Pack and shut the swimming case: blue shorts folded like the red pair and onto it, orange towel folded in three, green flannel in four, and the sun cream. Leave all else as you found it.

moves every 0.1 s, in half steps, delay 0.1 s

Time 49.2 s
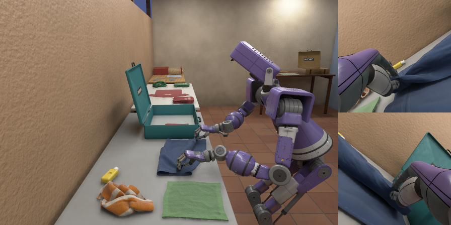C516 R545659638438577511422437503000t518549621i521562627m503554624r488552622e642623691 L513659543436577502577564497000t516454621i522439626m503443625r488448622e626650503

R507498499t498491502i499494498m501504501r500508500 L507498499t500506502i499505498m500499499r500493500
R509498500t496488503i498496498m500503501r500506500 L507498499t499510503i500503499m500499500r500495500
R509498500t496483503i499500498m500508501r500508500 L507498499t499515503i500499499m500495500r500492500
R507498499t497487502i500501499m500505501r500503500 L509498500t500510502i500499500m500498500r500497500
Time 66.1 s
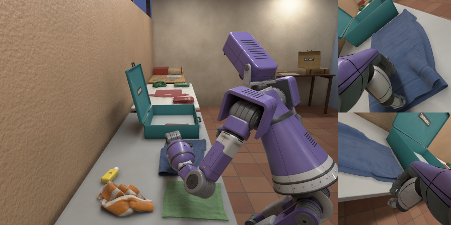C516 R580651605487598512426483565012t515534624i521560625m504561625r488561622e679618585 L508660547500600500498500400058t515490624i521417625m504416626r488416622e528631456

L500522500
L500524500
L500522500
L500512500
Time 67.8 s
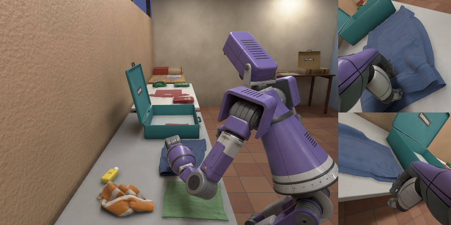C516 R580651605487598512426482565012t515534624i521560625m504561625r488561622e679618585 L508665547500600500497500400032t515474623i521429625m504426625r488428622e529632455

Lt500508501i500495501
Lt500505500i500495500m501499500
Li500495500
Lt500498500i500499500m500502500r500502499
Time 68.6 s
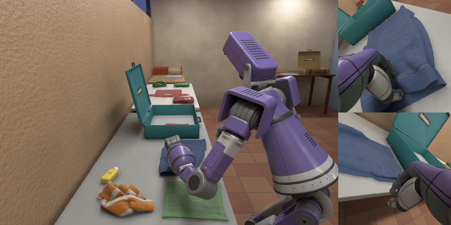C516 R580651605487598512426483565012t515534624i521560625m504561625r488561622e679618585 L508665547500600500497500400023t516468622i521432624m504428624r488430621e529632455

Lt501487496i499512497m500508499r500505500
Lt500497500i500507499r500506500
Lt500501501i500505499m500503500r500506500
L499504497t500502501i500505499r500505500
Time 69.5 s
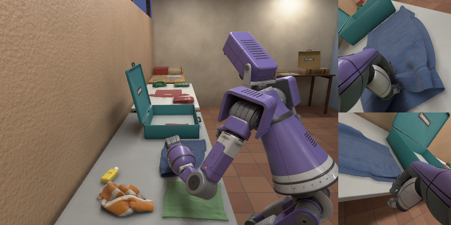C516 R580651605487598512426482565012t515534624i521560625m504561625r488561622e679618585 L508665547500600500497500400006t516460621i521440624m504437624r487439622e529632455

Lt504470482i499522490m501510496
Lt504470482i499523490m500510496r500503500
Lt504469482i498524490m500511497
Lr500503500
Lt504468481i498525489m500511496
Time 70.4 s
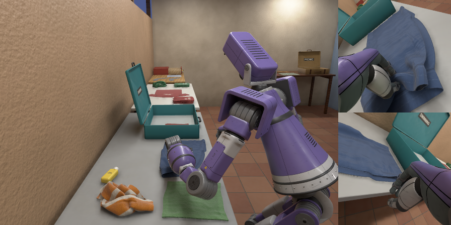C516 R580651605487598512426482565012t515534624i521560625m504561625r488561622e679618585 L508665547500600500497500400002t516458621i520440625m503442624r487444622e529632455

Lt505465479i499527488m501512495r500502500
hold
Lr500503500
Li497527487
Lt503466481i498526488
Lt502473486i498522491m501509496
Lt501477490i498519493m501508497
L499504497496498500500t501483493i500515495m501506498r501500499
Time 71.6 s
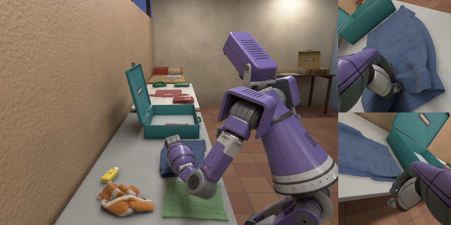C516 R580651605487598512426483565012t515534624i521560625m504561625r488561622e679618585 L508665547500600498497498400006t517462623i521440626m504441625r488442622e529632456

Lt499508501i500496500m500495501r500497500
L500502500496500500500t499511501i500491501m500490501r500494500
L500500500t500503500i500493501
Lt500503500i500490501m501489501r500494500
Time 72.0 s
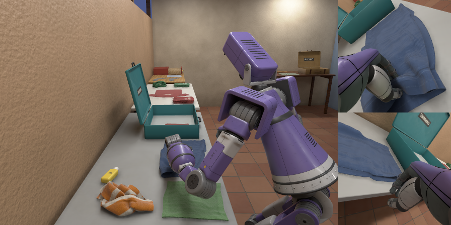C516 R580651605487598512426482565012t515534624i521560625m504561625r488561622e679618585 L508665546500600496497496400023t514474625i521436625m504436625r487435622e528632456

L500502500496500498500t501500499i500493500r500497500
L500502500496500500500t501504500i500490500m500489500r500495500
Lt500503500m500492500r500497500
L500500500497500501500t500506500i500490500m500490500r500494500
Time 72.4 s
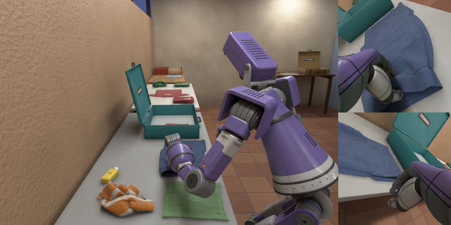C516 R580651605487598512426482565012t515534624i521560625m504561625r488561622e679618585 L508665546500600494497494400033t515476624i521428625m505428625r487430622e528632457

L500500500496500500500i500492500
Lt500506500i500492499m500492500r500495500
L502500501496500498500t500505500i500493499m500493500r500495500
Lt500505500i500493500m499493500r500495500
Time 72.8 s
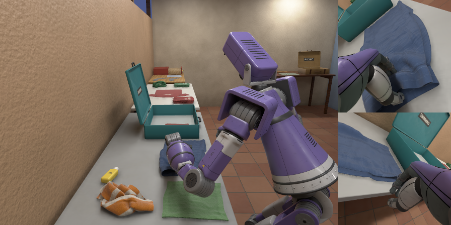C516 R580651605487598512426482565012t515534624i521560625m504561625r488561622e679618585 L508664546499600492497492400049t515482624i521419625m505418624r487423622e527631458

L500500500496500500500t500505500i500494500m499494500r500495500
Lt500505500i500495501m499495501r500496500
Lt500505500i500495500m500495501r500496500
L499500502497500501500t500504500m500495501r500496500
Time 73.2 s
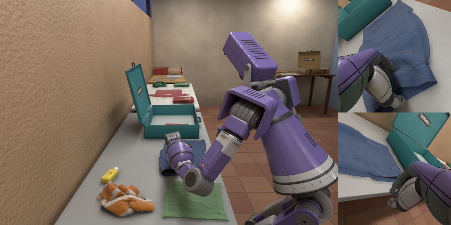C516 R580651605487598512426482565012t515534624i521560625m504561625r488561622e679618585 L508664546500599490497490401062t515489624i521412625m504412624r487417622e527631459

L499500502496500500500t500504500i501496500m500495501r500496500
Lt500504500i501496500m500494500r500496500
L500502500496500498500t500504500m500494500r500496500
L501502498t500504500i500496500m500492500r500496500
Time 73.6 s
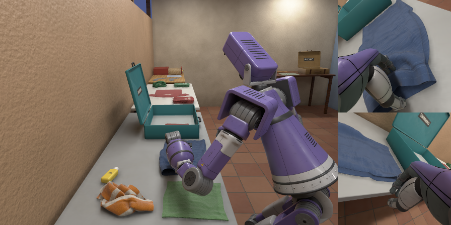C516 R580651605487598512426482565012t515534624i521560625m504561625r488561622e679618585 L508664546499599488497488401070t515494624i521408625m504410625r487412622e526631460

L502500501497500501500r500497500
L500502500497500501500
L500502500i500500501m500496501
Li500501501m500498501
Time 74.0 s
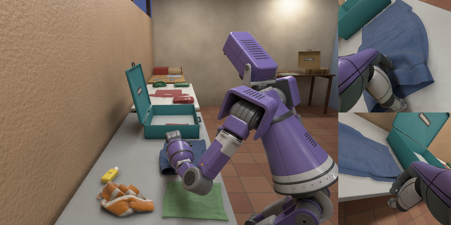C516 R580651605487598512426482565012t515534624i521560625m504561625r488561622e679618585 L508664546499599487497487401077t515497624i521404625m504405625r487408622e526631460

Li499502501
Lt500499500i500501500m500501500r500501500
L499504502i500503500m500504500
L500504504t500498500m500505500r500503500
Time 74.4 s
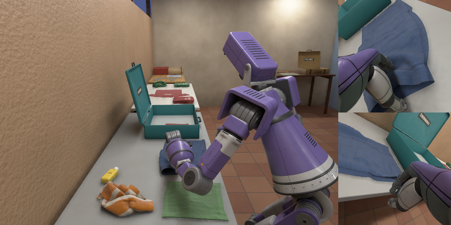C516 R580651605487598512426482565012t515534624i521560625m504561625r488561622e679618585 L508663546500599487497487401076t515497624i521405626m504406625r487409622e526631460

L499504506i500504500m500505500
L499504506t500497500i500503500m500504500r500503500
L499504506500500500500i500503499m500503500
L500504504t500496500i500504499m500504500r500503500
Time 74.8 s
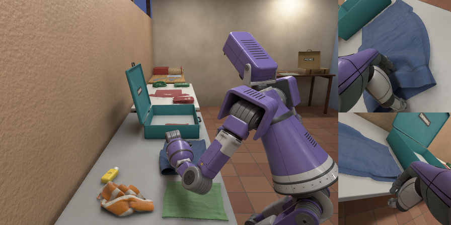C516 R580651605487598512426482565012t515534624i521560625m504561625r488561622e679618585 L508664547500599487497487401069t515495624i521410626m504412625r487412622e525631462

L500504504i500504500
L499502506500500500500t501490500i500505501m500503500r500506500
L500504504502500501500t500498500r500502500
L500504504504500500500t500492500i500505500m500502500r500505500
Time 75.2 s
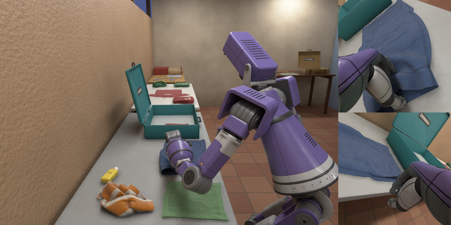C516 R580651605487598512426482565012t515534624i521560625m504561625r488561622e679618585 L508664549500599488497488401057t515488624i521415626m504417625r487416622e526631462

L500506500507500499500t501479497i499513499m500507500r500506500
L499508497512500499500t500498500i500501500m500500501r500502500
L499506497513500500500t500507501i500498500r500498500
L499506497513500500500t499513501i500494500
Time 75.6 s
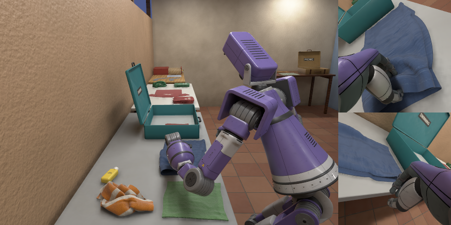C516 R580651605487598512426482565012t515534624i521560625m504561625r488561622e679618585 L508665549500600495497495400041t515478624i521422625m504421625r487420622e527632460

L501508498513500500500i500495500m500496501
L501508498513500500500t500502500m500496501
L501508498509500500500
Lm500495501
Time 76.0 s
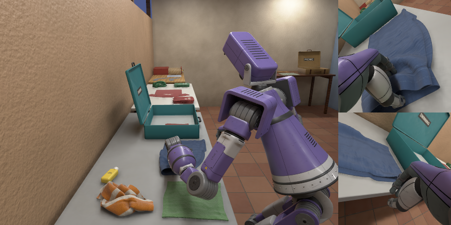C516 R580651605487598512426482565012t515534624i521560625m504561625r488561622e679618585 L508665549500600505497505400055t515488624i521418625m504420625r487418622e530633456

Lm500496500
Li500501500
Lt501499500m500499500r500501500
Lt501497500r500504500
Lt502482497i500509499m500505499r500505500
Lt503467492i500518497m500510498
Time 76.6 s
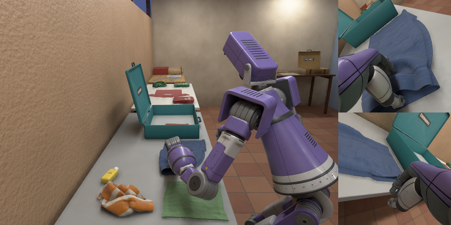C516 R580651605487598512426482565012t515534624i521560625m504561625r488561622e679618585 L508665549500600505497505400056t515488624i521417625m504417625r487418622e530633455

Lt504460487i500524495m500514497r500503500
Lt503471490i499520496m500513498r500506500
Lt500491498i500511498r500509500
Lt499502503i500506500m500504501r500509500
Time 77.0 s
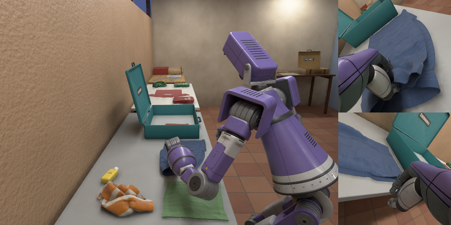C516 R580651605487598512426483565012t515534624i521560625m504561625r488561622e679618585 L508666549500600505497505400005t518453616i521435623m504431622r487425622e531633455

L498504499t499505503i500504500m500502501r500505500
Lt498514505i500497501m500497502r500498500
Lt498521505i500491502m500493502r500494500
Lt499520504i500490502m500492502r500494500
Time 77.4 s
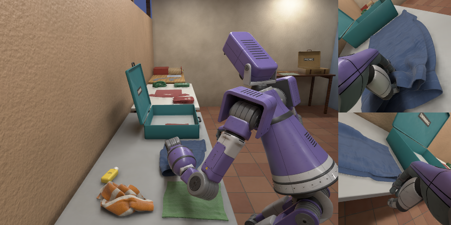C516 R580651605487598512426482565012t515534624i521560625m504561625r488561622e679618585 L508666549500600506497506400010t516460621i521436624m504434624r487432622e531633455

Lt499514502i500490502m500493502
Lt500510501i500491501m500494501
Lt500510501i500492500m500495501
Lt500509501i500493500m500495501
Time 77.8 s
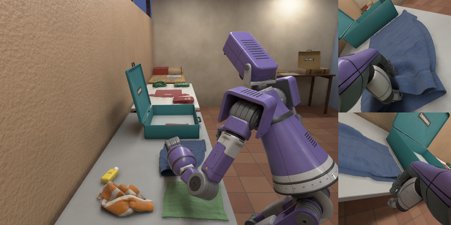C516 R580651605487598512426482565012t515534624i521560625m504561625r488561622e679618585 L508665549500600506497506400033t515476624i521429625m504428625r487426622e530633455

Lt500509501i500494500
Lt500505501m500498501r500502500
Lt500501500i500504500m500503500
Lt500500501
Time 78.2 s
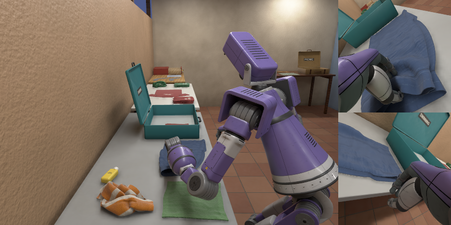C516 R580651605487598512426482565012t515534624i521560625m504561625r488561622e679618585 L508665549500600506497506400038t515478624i521422625m504426625r487427622e530633455

Li500505500
Lt500499500i500501500m500500501r500503500
Lt501484496i500508498m500504499r500504500
Lt502473492i500515497m500508498r500504500
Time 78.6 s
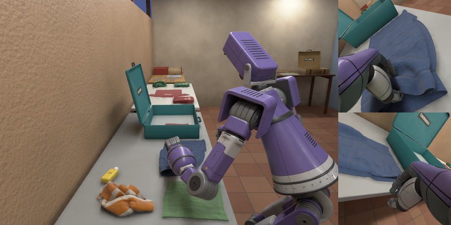C516 R580651605487598512426482565012t515534624i521560625m504561625r488561622e679618585 L508665549500600505497505400034t515476624i521427625m504428625r487430622e530633455

Lt504463484i499522493m500512496
Li499518494m500511497r500503500
Lt502486494i500512497m500507499r500504500
Lt501489496i500511498r500504500
